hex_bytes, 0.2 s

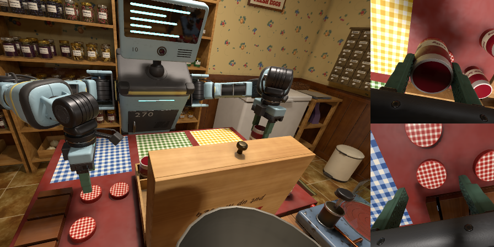R -231 391 381, 0 100 0, 33 0 -94, 76. L 322 308 597, 0 100 -1, 33 0 -94, 52. Base. Camera 468, 5 45 89, 99 -11 0

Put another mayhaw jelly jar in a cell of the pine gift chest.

8008008008008008004F46248067C7800800800A2E800800800
